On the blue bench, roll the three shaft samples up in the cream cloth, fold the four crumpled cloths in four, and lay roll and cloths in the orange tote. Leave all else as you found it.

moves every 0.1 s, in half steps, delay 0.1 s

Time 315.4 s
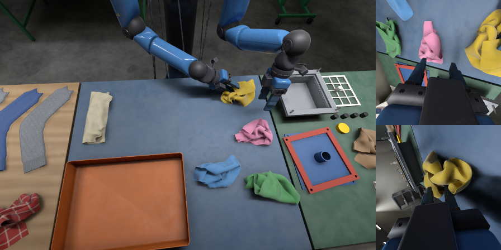C567 R568668369585553502447585499029e452624410 L586643333499594466502534594060e552625415

R502498499500500500492
R502498499500500500484
R503500501
R504500500500500500479
R504498500
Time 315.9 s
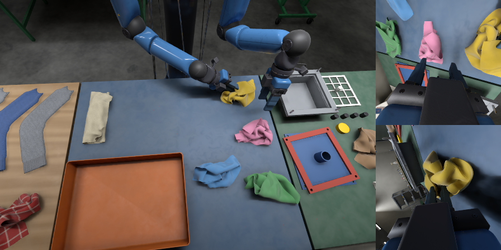C567 R569668369585553502447585499007e452624409 L586643333499594466502534594060e552625415

hold
hold
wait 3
R502500499
hold
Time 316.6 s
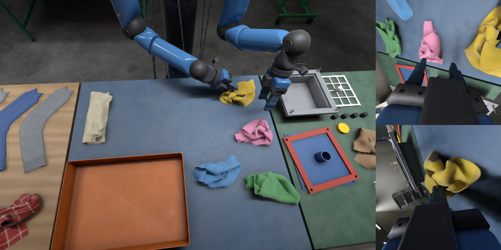C567 R569668369585553502447585499003e453624409 L586643333499594466502534594060e552625415

hold
hold
R498496501 L500496500
R498486501e498488501 L500486500e500488500
R500472500e500472500 L500472500e500472500
